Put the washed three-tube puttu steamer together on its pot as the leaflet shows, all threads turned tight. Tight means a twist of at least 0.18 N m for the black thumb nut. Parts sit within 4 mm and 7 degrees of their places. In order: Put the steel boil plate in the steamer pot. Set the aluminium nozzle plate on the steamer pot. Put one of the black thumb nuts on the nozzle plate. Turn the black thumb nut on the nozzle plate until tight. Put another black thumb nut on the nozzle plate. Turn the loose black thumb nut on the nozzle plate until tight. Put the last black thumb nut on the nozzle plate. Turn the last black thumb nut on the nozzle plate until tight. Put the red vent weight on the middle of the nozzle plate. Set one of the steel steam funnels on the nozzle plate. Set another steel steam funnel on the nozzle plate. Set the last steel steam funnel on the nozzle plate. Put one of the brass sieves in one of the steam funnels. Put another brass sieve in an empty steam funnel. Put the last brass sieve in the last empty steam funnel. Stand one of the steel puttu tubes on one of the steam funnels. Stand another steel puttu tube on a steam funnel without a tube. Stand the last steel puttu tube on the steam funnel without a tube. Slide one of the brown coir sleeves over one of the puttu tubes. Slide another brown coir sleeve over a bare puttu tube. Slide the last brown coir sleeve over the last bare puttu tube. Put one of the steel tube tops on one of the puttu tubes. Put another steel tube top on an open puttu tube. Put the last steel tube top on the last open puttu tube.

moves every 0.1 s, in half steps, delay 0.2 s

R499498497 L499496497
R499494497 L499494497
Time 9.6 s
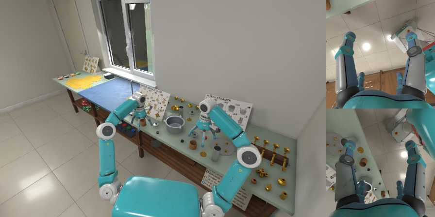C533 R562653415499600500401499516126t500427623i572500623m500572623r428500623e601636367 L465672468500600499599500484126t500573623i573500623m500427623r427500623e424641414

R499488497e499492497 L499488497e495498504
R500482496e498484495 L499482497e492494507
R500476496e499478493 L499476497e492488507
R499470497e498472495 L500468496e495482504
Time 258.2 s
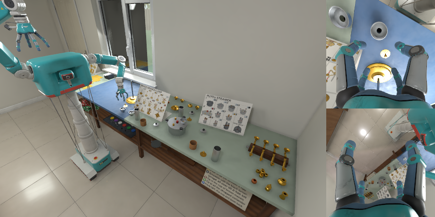C533 R314544489500600501561499579126t500427623i572500623m500572623r428500623e252526488 L392705615500600501414500449083t500548622i548500623m500452623r452500623e386622681

L497534480498500499500
L499520490
L499510497
hold
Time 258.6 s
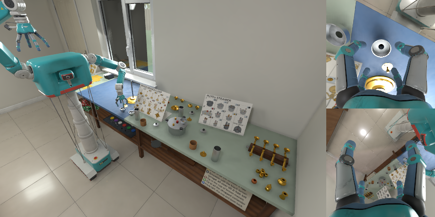C533 R314544489500600501561499579126t500427623i572500623m500572623r428500623e252526488 L392717606500600500414500449083t500548622i548500623m500452623r452500623e386634672

hold
hold
L498508504t500497500i496500500m500504500r504500500
L495518504t500491500i489500499m500512499r512500499
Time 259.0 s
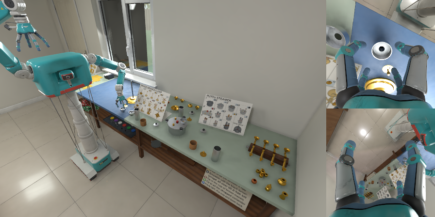C533 R314544489500600501561499579126t500427623i572500623m500572623r428500623e252526488 L392718606500600500414500449083t500548622i548500623m500452623r452500623e385635672

L494528503t500496500i495500500m500505500r505500500
L496536503t500501500i501500500m500499500r499500500
L498536504t500504501m500495501r495500501
L499530502
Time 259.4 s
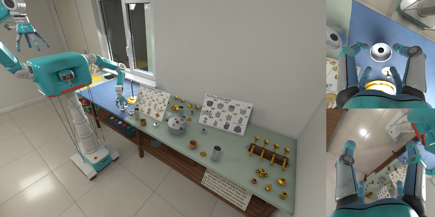C533 R314544489500600501561499579126t500427623i572500623m500572623r428500623e252526488 L391722606500600500414500449069t500542623i542500623m500459622r459500622e384637671

L500524500
L497518501
L499510502
hold
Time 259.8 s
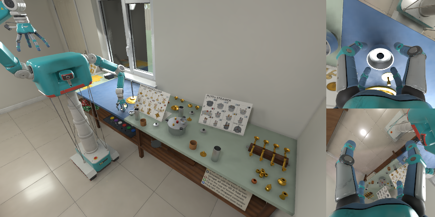C533 R314544489500600501561499579126t500427623i572500623m500572623r428500623e252526488 L391730607500600500414500449078t500546623i545500623m500455623r455500623e383641669

hold
L498498499
hold
L500498500500498500500
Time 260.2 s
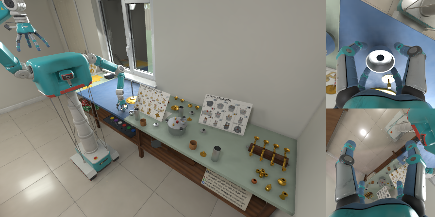C533 R314544489500600501561499579126t500427623i572500623m500572623r428500623e252526488 L391731607500600500414500449078t500546624i545500623m500455623r455500623e382642669

hold
Lt500496500i496500501m500504500r504500500
L499496502t500495500i495500501m500505500r505500500
L500494500t500495500i495500500
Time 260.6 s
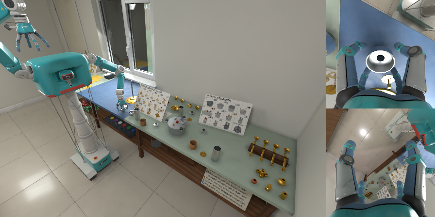C533 R314544489500600501561499579126t500427623i572500623m500572623r428500623e252526488 L391731606500600500414500449078t500546624i545500623m500455623r455500623e382642669

Lt500495500i495500500m500505500r505500500
Lt500495500i495500500m500505500r505500500
Lt500494500i495500500m500505500r505500500
Lt500494500i495500500m500505500r505500500
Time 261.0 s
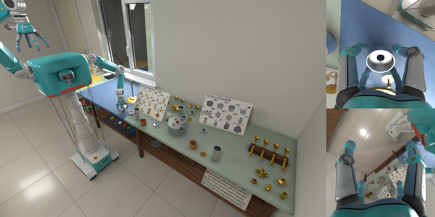C533 R314544489500600501561499579126t500427623i572500623m500572623r428500623e252526488 L391731606500600500414500449068t500541624i540500623m500459623r459500623e383642669

Lt500494500i494500500m500505500r505500500
Lt500494500i494500500m500506500r506500500
Lt500499500i499500500m500501500r506500500
L499494502t500488496i484500495m500516495r516500495
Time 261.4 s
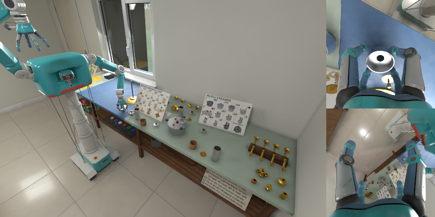C533 R314544489500600501561499579126t500427623i572500623m500572623r428500623e252526488 L391731606500600500414500449056t500534624i535500624m500464624r465500623e383642669

L499484502t500477491i469500487m500531487r530500487
L500468500500498500500t500469485i459500477m500541478r539500478
L501442498500488500500i460500478
L500418500500476500500t500471486
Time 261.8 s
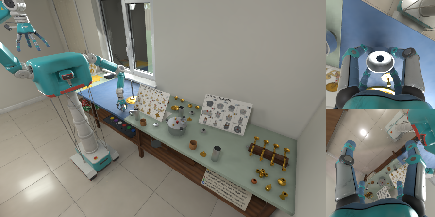C533 R314544489500600501561499579126t500427623i572500623m500572623r428500623e252526488 L391729607500600500414500448052t500532623i534500623m500466623r468500623e383641670

L498400499500454500500
L500390500500436500500
L500396500500444500500
L497410501499462502500
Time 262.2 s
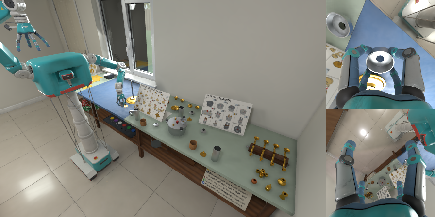C533 R314544489500600501561499579126t500427623i572500623m500572623r428500623e252526488 L391710606500600500431500428052t500532623i533500623m500466623r468500623e385634674

L499434502499480502500
L500458500500492500500
L500478500
hold
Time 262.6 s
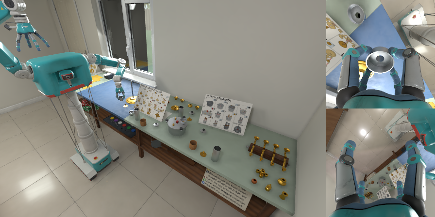C533 R314544489500600501561499579126t500427623i572500623m500572623r428500623e252526488 L391693607500600500451500413052t500532623i533500623m500466623r468500623e387625678

hold
hold
hold
hold
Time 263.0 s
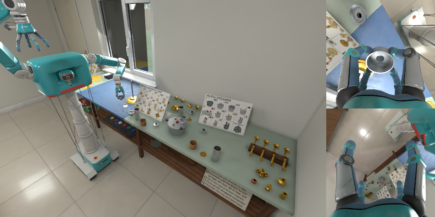C533 R314544489500600501561499579126t500427623i572500623m500572623r428500623e252526488 L391692606500600500451500413052t500532623i533500623m500466623r468500623e387624678

B505500500
B513500500
B521500500
B529500500
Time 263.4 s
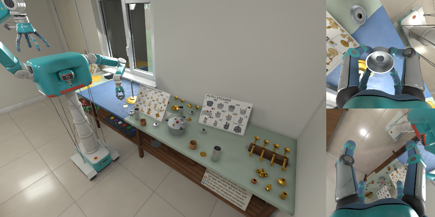C533 R315543489501600501561499579126t500427623i572500623m500572623r428500623e252526487 L392692606500600500451500413052t500532623i533500623m500466623r468500623e388624677

B538500500
B545500500
B552500500
B558500499
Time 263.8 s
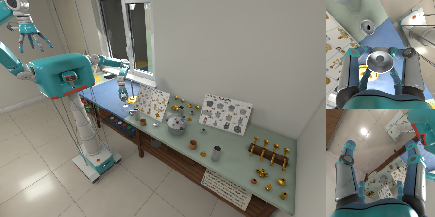C533 R327543480501600501561499579126t500427623i572500623m500572623r428500623e262526479 L404692597500600500451500413052t500532623i533500623m500466623r468500623e398624669

B562500499
B565500499
B568500499
B570500499
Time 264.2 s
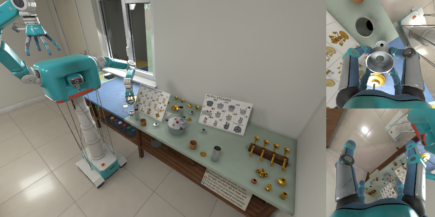C533 R347544463500600501561499579126t500427623i572500623m500572623r428500623e282526464 L425692581500600500451500413052t500532623i533500623m500466623r468500623e417624654

B569500499
B567500499
B564500498
B560499498
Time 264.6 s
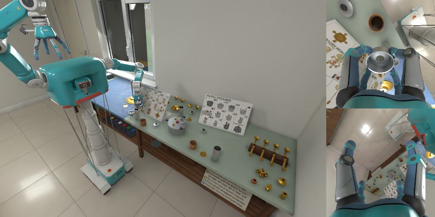C533 R372544445500600501561499579126t500427623i572500623m500572623r428500623e306526445 L449692562500600500451500413052t500532623i533500623m500466623r468500623e441624635

B555499499
B549499501
B542499502
B534499502
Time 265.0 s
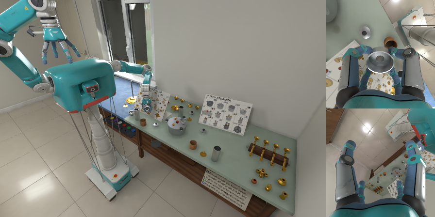C533 R391544429500600501562499579126t500427623i572500623m500572623r428500623e326526429 L469692545500600500451500413052t500532623i533500623m500466623r468500623e463624618

Li461499479m501539479r538499479 B526499502
Li461499479m501539479r538499479 B517500503
Li461499479m501539479r538499479 B508500503
Li461499479m501539479r538499479
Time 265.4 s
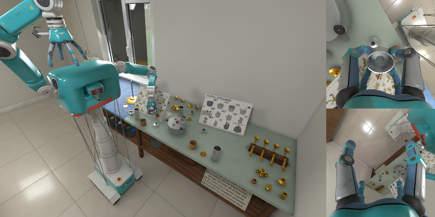C533 R402544420500600501562499579126t500427623i572500623m500572623r428500623e338526420 L480692537500600500451500413052t500532623i533500623m500466623r468500623e475624609

Li461499479m501539479r538499479
Li461499479m501539479r538499479
Li461499479m501539479r538499479
L501498498i461499479m501539479r538499479
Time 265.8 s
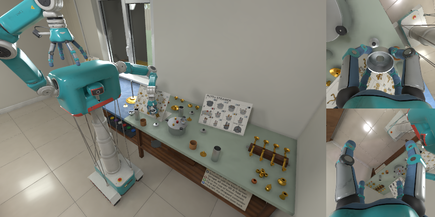C533 R402543420501600501562499579126t500427623i572500623m500572623r428500623e340526418 L480692537500600500451500413052t500532623i533500623m500466623r468500623e476624608

Li461499479m502539479r538499479
Li461499479m502539479r538499479
Li461499479m502539479r538499479
Li461499479m502539479r538499479
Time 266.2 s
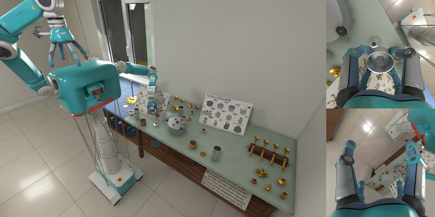C533 R403544420500600501562499579126t500427623i572500623m500572623r428500623e340526418 L480692537500600500451500413052t500532623i533500623m500466623r468500623e476624608

Li461499479m502539479r538499479
L511496497i461499479m502539479r538499479
L524496493500498500500i461499479m502539479r538499479
L546496486500492500500i461499479m502539479r538499479
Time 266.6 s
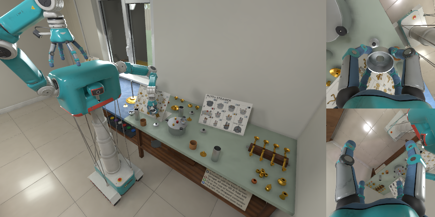C533 R403544420500600501562499579126t500427623i572500623m500572623r428500623e340526418 L481692537500600500451500413052t500532623i533500623m500466623r468500623e476624608

L567496477500486500500i461499479m502539479r538499479
L589496470500478500500i461499479m502539479r538499479
L604496467500468500500i461499479m502539479r538499479
L607500466500466500500i461499479m502539479r538499479
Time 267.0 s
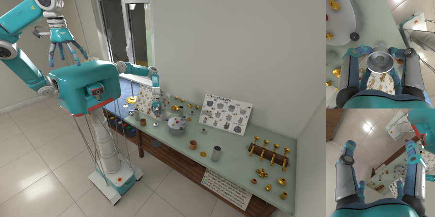C533 R403544420500600501562499579126t500427623i572500623m500572623r428500623e340526418 L493692532500600500458500409052t500532623i533500623m500466623r468500623e478625604

L602504466501470498500i461499479m502539479r538499479
L586510471501478498500i461499479m502539479r538499479
L564516478i461499479m502539479r538499479
L541518488499496497500i461499479m502539479r538499479
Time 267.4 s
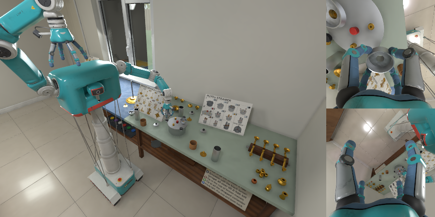C533 R403544420500600501562499579126t500427623i572500623m500572623r428500623e340526418 L516693525499600500481500402052t500532623i533500623m500466623r468500623e483627591

L521516495i461499479m502539479r538499479
L507508499i461499479m502539479r538499479
Li461499479m502539479r538499479
L499498502i461499479m502539479r538499479
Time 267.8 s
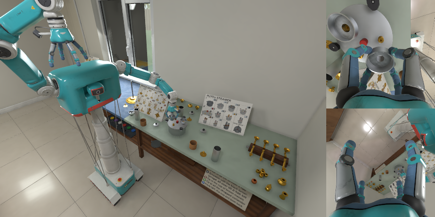C533 R403544420500600501562499579126t500427623i572500623m500572623r428500623e340526418 L524697522500600500484500401052t500532623i533500623m500466623r468500623e484629582

Li461499479m502539479r538499479
Li461498479m502539479r538498479
Li461498479m502539479r538498479
L498496499i461498479m502539479r538498479
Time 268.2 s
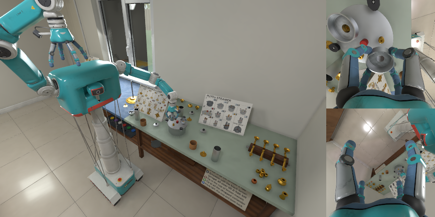C533 R403544420500600501562499579126t500427623i572500623m500572623r428500623e340526418 L524697522500600500484500401052t500532623i533500623m500466623r468500623e484630582

L504500488i461498479m502539479r538498479
L513502475i461498479m502539479r538498479
L514506474502500501500i461498479m502539479r538498479
L509508480i461498479m502539479r538498479
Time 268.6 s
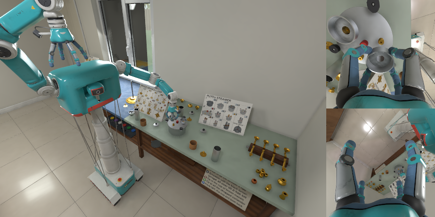C533 R403544420500600501562499579126t500427623i572500623m500572623r428500623e340526418 L525698521500600500484500401052t500532623i533500623m500466623r468500623e485630581

L503512490i461498479m503539479r538498479
L502512496i461498479m503539479r538498479
L500512500i461498479m503539479r538498479
L500510500i461498479m503539479r538498479
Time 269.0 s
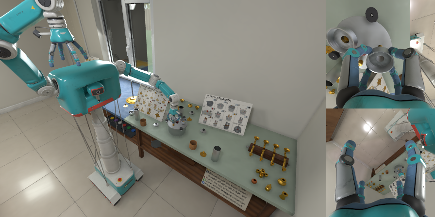C533 R403544420500600501562499579126t500427623i572500623m500572623r428500623e340526418 L527700517500600501484501401052t500532623i533500623m500466623r468500623e485631574

L499514502i461498479m503539479r538498479
L497516501i461498479m503539479r538498479
L497510501i461498479m503539479r538498479
Li461498479m503539479r538498479
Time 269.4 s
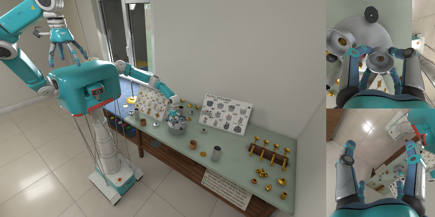C533 R403544420500600501562499579126t500427623i572500623m500572623r428500623e340526418 L527704516500600501484501401052t500532623i533500623m500466623r468500623e484633573

Li461498479m503539479r538498479
Li461498479m503539479r538498479
Li461498479m503539479r538498479
L498502504i461498479m503539479r538498479
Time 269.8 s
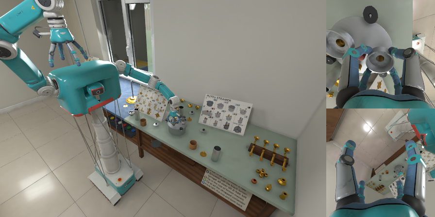C533 R403544420500600501561499579126t500427623i572500623m500572623r428500623e340526418 L527705516500600500484500401052t500532623i533500623m500466623r468500623e484633572

L498510504i461498479m503539479r538498479
L497514501i461498479m503539479r538498479
L497514501i461498479m503539479r538498479
Li461498478m503539478r538498479
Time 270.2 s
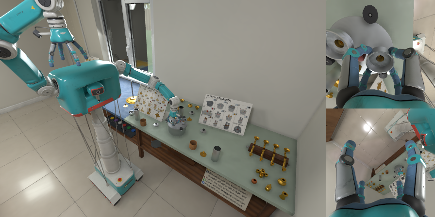C533 R403544420500600501561499579126t500427623i572500623m500572623r428500623e340526418 L527707516500600500484500401052t500532623i533500623m500466623r468500623e484634572

L496502503i461498479m503540479r538498480
Li461498479m503539479r538498480
Li461498479m503539479r538498480
Lt500475489i465498483m502535483r533498483
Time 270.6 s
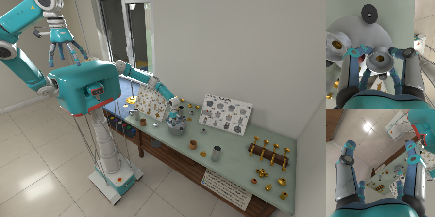C533 R403544420500600501561499579126t500427623i572500623m500572623r428500623e340526418 L527708516500600500484500401052t500532623i533500623m500466623r468500623e484634571

Lt500489497i484499496m501516496r515499496
Lt500501500i500500501m500500501r500500501
Lt500502500i502500500m500498500r498500500
Lt500503500i502500500m500497500r497500500
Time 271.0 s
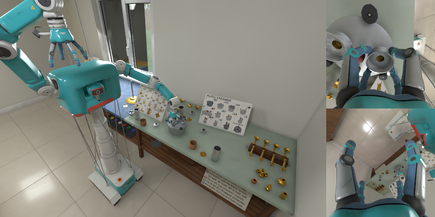C533 R403544420500600501561499579126t500427623i572500623m500572623r428500623e340526418 L527708516500600500484500401053t500532623i534500623m500466623r467500623e484634571

L499502502t500503500i503500500m500497500r497500500
Lt500510500i509500500m500490500r490500500
Lt500514500i514500500m500488500r487500500
Lt500511500i510500500
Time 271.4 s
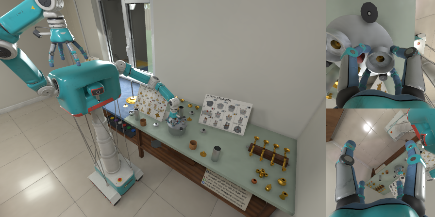C533 R403544420500600501562499579126t500427623i572500623m500572623r428500623e340526418 L527709517500600501484501401061t500537623i538500623m500463623r464500623e483635571

Lt500505500
hold
hold
Lr499500500
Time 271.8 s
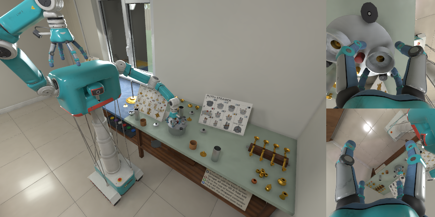C533 R403544420500600501561499579126t500427623i572500623m500572623r428500623e340526418 L527708517500600501484501401083t500549623i549500624m500452623r453500623e484635571

hold
hold
L497488501
L497476501500502500500
L500464500500514500500
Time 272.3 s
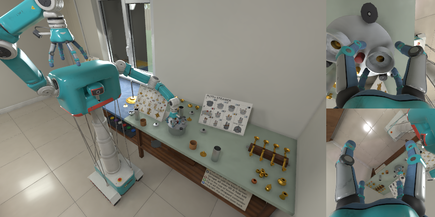C533 R403544420500600501561499579126t500427623i572500623m500572623r428500623e340526418 L527708517500600501484501401084t500549623i549500624m500452623r452500623e484635571

L500456500499530502500
L499456502500554500500
L499462502500574500500
L500468500500566500500
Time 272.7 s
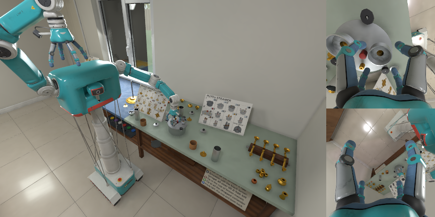C533 R403544420500600501561499579126t500427623i572500623m500572623r428500623e340526418 L527700516500600500468500405084t500549623i549500624m500452623r452500623e485631573

L500472500500544500500
L499482502499522502500
L499492502499508502500
hold
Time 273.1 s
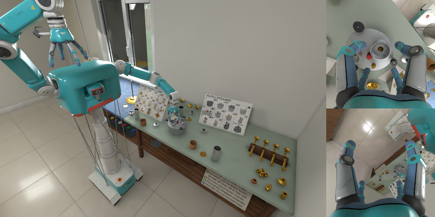C533 R403544420500600501561499579126t500427623i572500623m500572623r428500623e340526418 L527694516500600500432500427084t500549623i549500624m500452623r452500623e487627575

hold
B499500500
B493500500
B483500500
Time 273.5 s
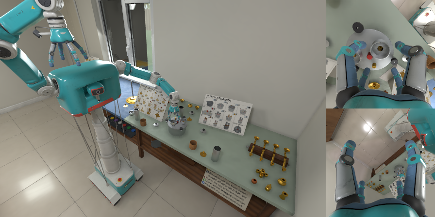C533 R403544420500600501561499579126t500427623i572500623m500572623r428500623e340526418 L527694517499600500430499428084t500549623i549500624m500452623r452500623e487626575

B473500501
L493492505 B464499503
B456499504
B449499504
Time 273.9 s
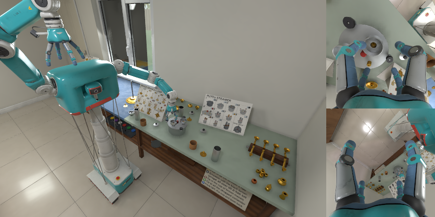C533 R395544425500600501562499578126t500427623i572500623m500572623r428500623e334526423 L520694521499600500430499429084t500549623i549500624m500452623r452500623e482626579

B442499504
B437499503
B434499502
B433499502
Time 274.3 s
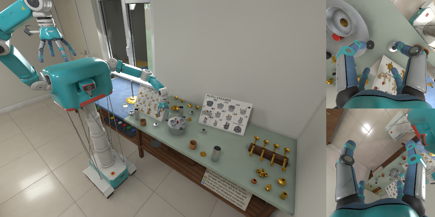C533 R378544440500600501561499579126t500427623i572500623m500572623r428500623e317526437 L502694536499600500430499428084t500549623i549500624m500452623r452500623e464626593

B433499501
B435499501
B438499501
B442500500
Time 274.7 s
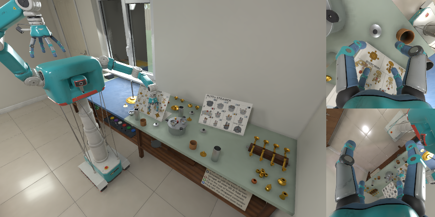C533 R354544458500600501561499579126t500427623i572500623m500572623r428500623e294526454 L478694555499600500431499428084t500549623i549500624m500452623r452500623e441626612

B448500499
B456500500
B465500500
B474500500
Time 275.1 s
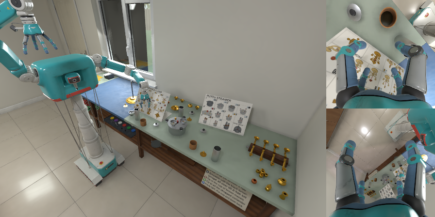C533 R335543474501600501561499579126t500427623i572500623m500572623r428500623e275526470 L459694571499600500431499428084t500549623i549500624m500452623r452500623e420626628

B484500500
hold
hold
hold
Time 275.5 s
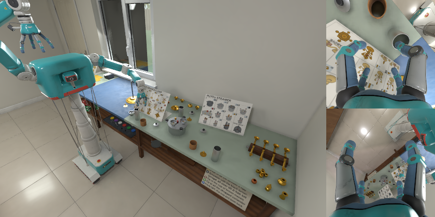C533 R327543480501600501561499579126t500427623i572500623m500572623r428500623e265526477 L451694577499600500431499428084t500549623i549500624m500452623r452500623e411626635

hold
hold
L483498507500502500500 B500500500
L467504512500506500500
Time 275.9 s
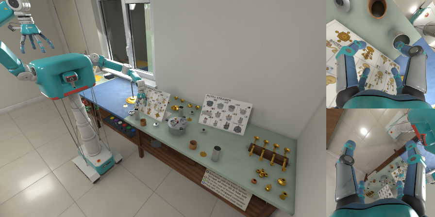C533 R328544479500600501561499579126t500427623i572500623m500572623r428500623e265526477 L451694577499600500431499428084t500549623i549500624m500452623r452500623e411626635

L444510524500516500500
L421514533500530500500
L405520537500550500500
L398528538500562500500
